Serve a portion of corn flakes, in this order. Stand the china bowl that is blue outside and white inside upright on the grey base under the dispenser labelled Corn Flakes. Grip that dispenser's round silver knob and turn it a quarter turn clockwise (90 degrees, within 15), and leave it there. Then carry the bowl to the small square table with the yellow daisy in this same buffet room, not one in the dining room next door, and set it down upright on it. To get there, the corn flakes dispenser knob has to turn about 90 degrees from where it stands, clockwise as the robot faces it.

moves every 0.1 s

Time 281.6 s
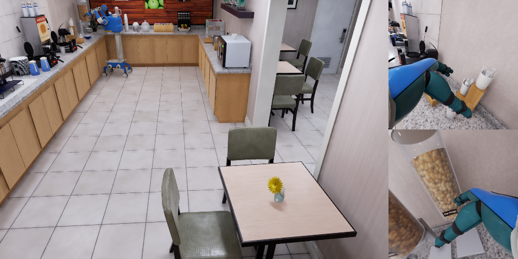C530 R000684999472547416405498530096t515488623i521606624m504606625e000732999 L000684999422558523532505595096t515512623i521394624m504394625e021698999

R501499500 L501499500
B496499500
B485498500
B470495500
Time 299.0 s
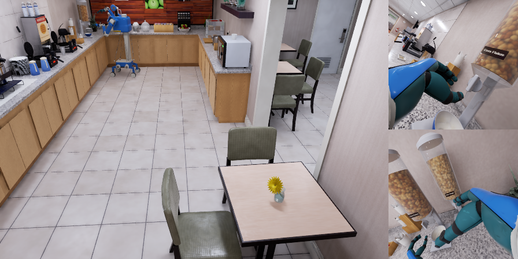C530 R000684999473547416405499530096t515488623i521606624m504606625e030732999 L000740999400508502504526596031t515476624i521430625m505430625e009779999

L499482503517490506500e487485526
L500484503516491506500e482481520
L500486502513493505500e483481514
L500489500509495504500e489486510
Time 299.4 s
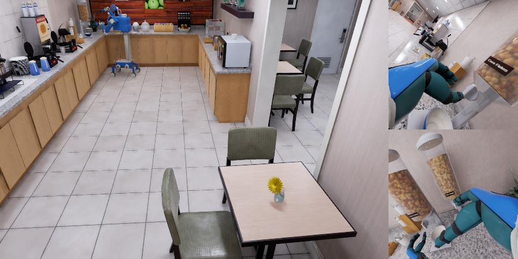C530 R000684999473547416405499530096t515488623i521606624m504606625e030732999 L000733999401501490490504599031t515476624i521430625m505430625e004773999

L500492499505497502500e493491507
L501496499
L501499499501500500500
hold
L501499499
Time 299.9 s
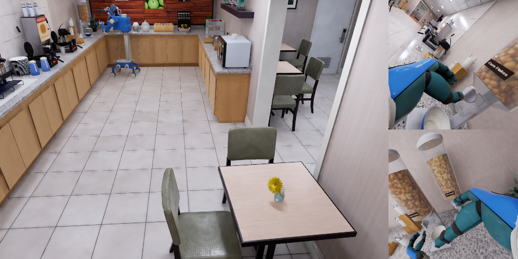C530 R000684999473547416405499530096t515488623i521606624m504606625e030732999 L000732999401500488488500599031t515476624i521430625m505430625e003771999

L498498499e495496499
L491497499e488490496
L483497498e485486496
L477497497e487486499
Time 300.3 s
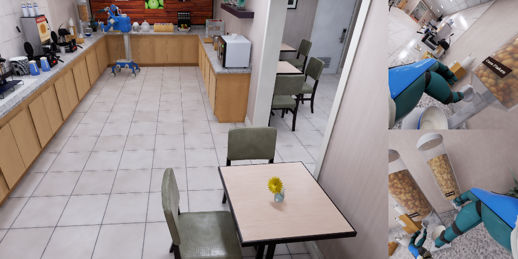C530 R000684999473547416405499530096t515488623i521606624m504606625e030732999 L000732999401500488488500599031t515476624i521430625m505430625e000768999

L477498496
L481498497
L485498497
L488498497
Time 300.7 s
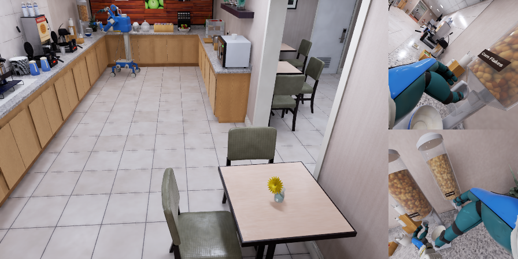C530 R000684999473547416405499530096t515488623i521606624m504606625e030732999 L000732999401500488488500599031t515476624i521430625m505430625e000765999

L492498497
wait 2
L501499499
hold
Lt500495500i500504500m500505500
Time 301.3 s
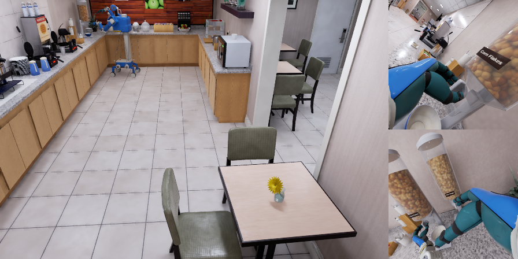C530 R000684999473547416405499530096t515488623i521606624m504606625e030732999 L000732999401500488488500599031t515476624i521430625m505430625e000764999

hold
Lt500495500i500504500m500505500
Lt500495500i500504500m500505500
Lt500496500i500504500m500505500
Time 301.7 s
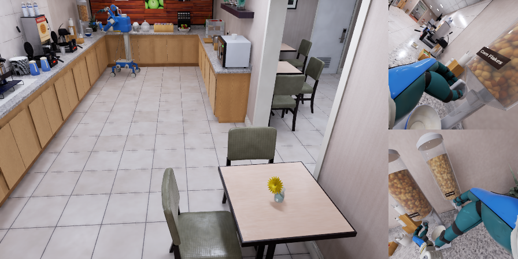C530 R000684999473547416405499530096t515488623i521606624m504606625e030732999 L000732999401500488488500599020t515471624i521435625m505436625e000764999

Lt500496500i500504500m500505500
Lt500496500i500504500m500505500
Lt500495500i500504500m500505500
Lt500495500i500505500m500501500
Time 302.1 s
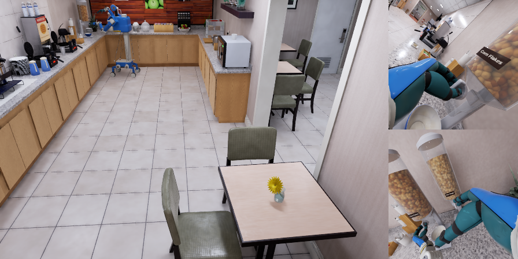C530 R000684999473547416405499530096t515488623i521606624m504606625e030732999 L000732999401500488488500599011t515466625i521440625m505441626e000764999

Lt500500499i500505500
Lt500498499i500501500m500502499
Lt501488497i500506498m500506498
Lt502478492i499512494m500509496
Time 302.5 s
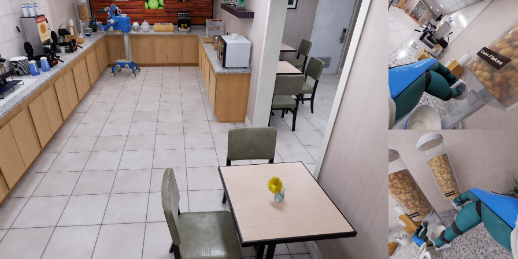C530 R000684999473547416405499530096t515488623i521606624m504606625e030732999 L000732999401500488488500599010t515466624i521442626m505442626e000764999

Lt503471488i499517492m500511495
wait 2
L502498499499500500500i499516493
L502498499495500499500
L502498499490500499500
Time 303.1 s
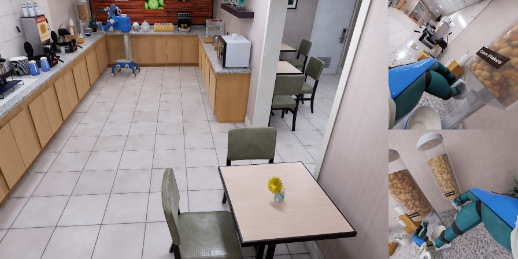C530 R000684999473547416405499530096t515488623i521606624m504606625e030732999 L000732999401500488488501599006t515464624i521443625m504442626e000764999

L502498499483500498500
L502498499476500498500
L502498499470500497500
L502498498465500496500e491497471
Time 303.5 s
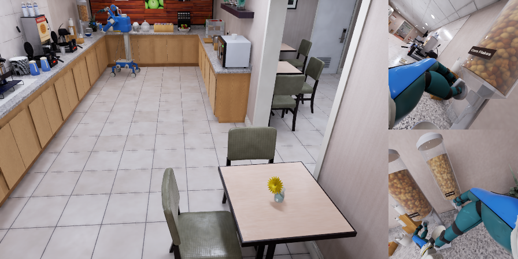C530 R000684999473547416405499530096t515488623i521606624m504606625e030732999 L000732999401500488489532594006t517464624i520442625m504444625e000764999

L502498498462500496500
L502498498460500496500
L502498498458500495500t499473488m501507496
L502497497458500495500e493488459
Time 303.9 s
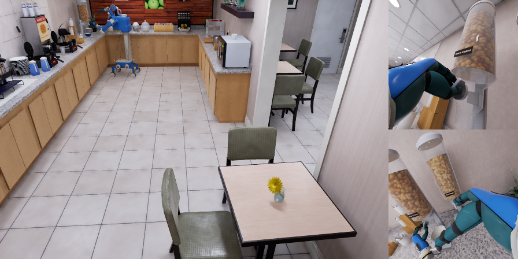C530 R000684999473547416405499530096t515488623i521606624m504606625e030732999 L000732999401500488493577563005t518464624i520442625m504445625e000762999

L502497496459500495500
L502497496460500496500
L502496496464500496500e495480463
L502496496467500497500t497473488m500506498e495478467
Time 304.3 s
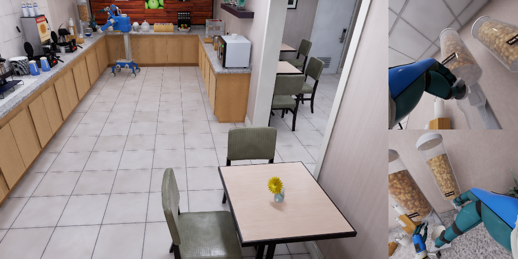C530 R000684999473547416405499530096t515488623i521606624m504606625e030732999 L000732999401500488498598520005t518464624i520442625m505445624e000756999

L502496495473500497500e496480473
L502496495480500498500
L502495495489500499500
hold
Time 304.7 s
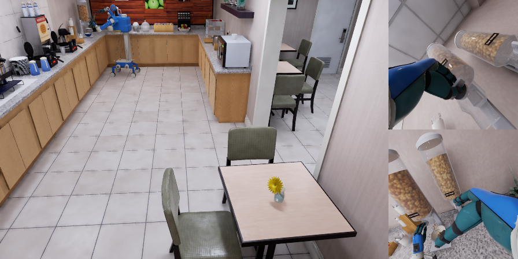C530 R000684999473547416405499530096t515488623i521606624m504606625e030732999 L000732999401500489502599485005t519464624i520442625m505446625e000750999

Lt495473488i500517493m500505497
hold
hold
hold
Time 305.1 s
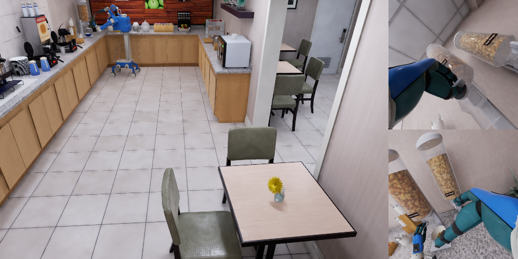C530 R000684999473547416405499530096t515488623i521606624m504606625e030732999 L000733999401500489502599484006t519465625i523442625m505446625e000750999

hold
Lt494473488
hold
Lt496486495i498508497m500503499
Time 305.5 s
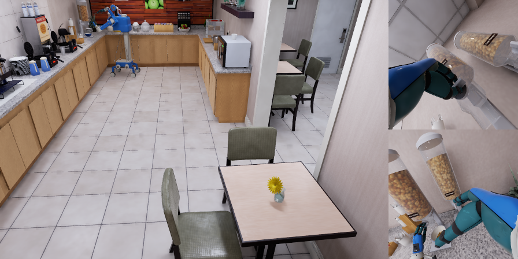C530 R000684999473547416405499530096t515488623i521606624m504606625e030732999 L000733999401500489502599484006t519465625i523443625m505445625e000750999

Lt501500500i500500501m500501500
Lt500502500i500498500m500498500
Lt500503500i501496500m500496500
Lt497508499i500489499m500488500
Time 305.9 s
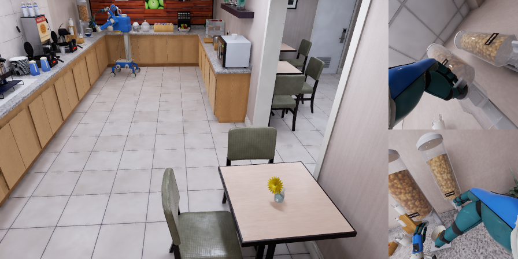C530 R000684999473547416405499530096t515488623i521606624m504606625e030732999 L000732999401500488502599484012t520469625i523441625m505444625e000750999

Lt496510499m500487500
Lt495509498i499492500
Lt497504499
Lt498499500i499499500m499498500
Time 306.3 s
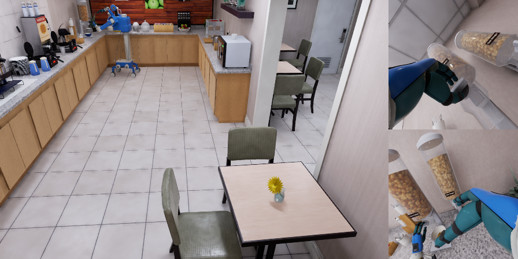C530 R000684999473547416405499530096t515488623i521606624m504606625e030732999 L000731999401500488502599484033t516479624i522431625m505431625e000750999

hold
L507499500t500498501
L517499501
L526502501500501498500
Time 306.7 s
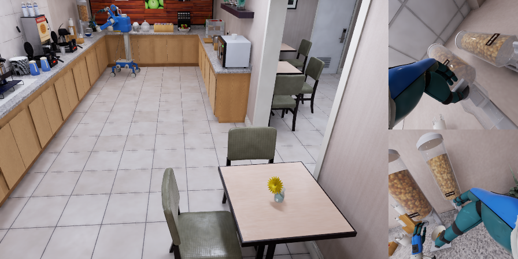C530 R000684999473547416405499530096t515488623i521606624m504606625e030732999 L000732999401500488502599485031t515477624i522431625m504430625e000751999

L532508500501502494500
L526516497502503488500e509508489
L512524494503504484500e509506487
L500528491502505482500e508502486
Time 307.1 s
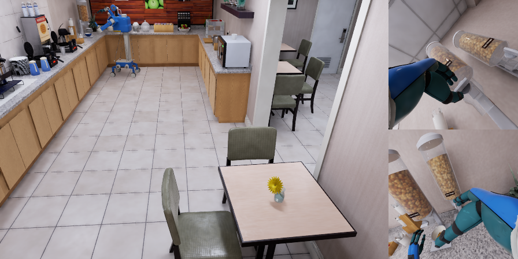C530 R000684999473547416405499530096t515488623i521606624m504606625e030732999 L000738999401514492515598486031t515476625i522431625m504430625e000754999

L495530491503506480500e509502485
L495529490503506480500e508500484
L496529491503506480500e507498485
L496529491503506480500e507497485
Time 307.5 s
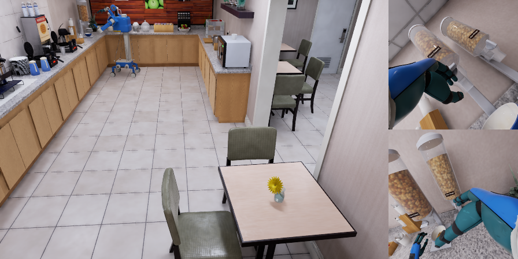C530 R000684999473547416405499530096t515488623i521606624m504606625e030732999 L000752999408540501540591487031t515476625i522431625m504430625e000754999

L495529491503506480500e506495486
L495529491503506481500e505494486
L495528491503505481500e504493487
L496525492503505483500e503493490
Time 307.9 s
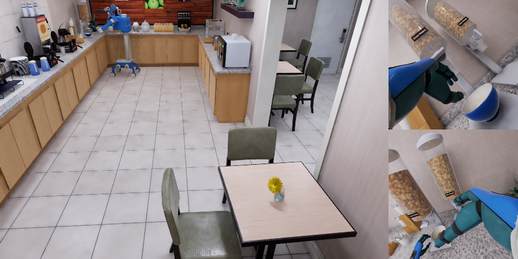C530 R000684999473547416405499530096t515488623i521606624m504606625e030732999 L000765999423563510561578487031t515476625i522431625m504430625e000752999

L496519493502504487500e502493492
L498511495501503492500
L500504498
L501500499500500499500
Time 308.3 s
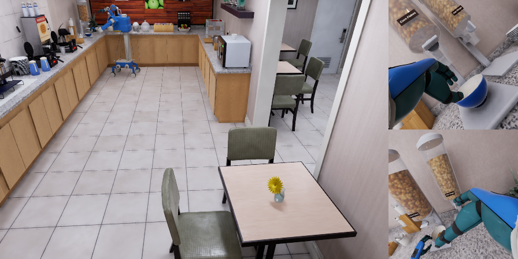C530 R000684999473547416405499530096t515488623i521606624m504606625e030732999 L000771999432572514570570485031t515476625i522431625m504430625e000750999

hold
hold
L497507500
L492516500
